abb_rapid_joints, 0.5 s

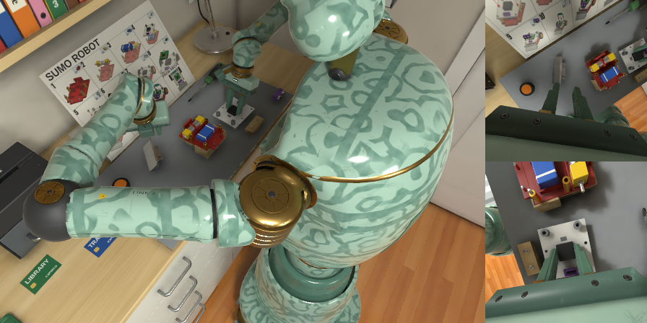R joints 103 49 -123 115 -106 53 -38, 422 -176 47, 1 31 -95, 100 -6 -1, 31. L joints 106 42 -101 116 -119 77 10, 482 112 176, 23 -24 -94, -70 -71 1, 26. Torso joints 302. Base. Camera -42 491 897, 31 -49 -82, -84 -55 1
T_ROB_R: MoveAbsJ [103.3,49.4,-122.9,115.0,-105.5,53.2,-38.3], vmax, fine, tool0;
T_ROB_R: g_MoveTo 31.1;
T_ROB_L: MoveAbsJ [106.5,41.6,-101.0,116.0,-118.8,77.1,10.1], vmax, fine, tool0;
T_ROB_L: g_MoveTo 26.0;
Set_torso [302.4];
Set_base [0.0,0.0,0.0];

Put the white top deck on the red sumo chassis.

T_ROB_R: MoveAbsJ [111.4,49.4,-119.6,125.4,-113.8,60.6,-6.3], vmax, fine, tool0;
T_ROB_R: g_MoveTo 0.0;
T_ROB_L: MoveAbsJ [106.6,41.7,-101.0,116.0,-118.8,77.1,10.1], vmax, fine, tool0;
Set_base [-0.1,0.0,0.0];
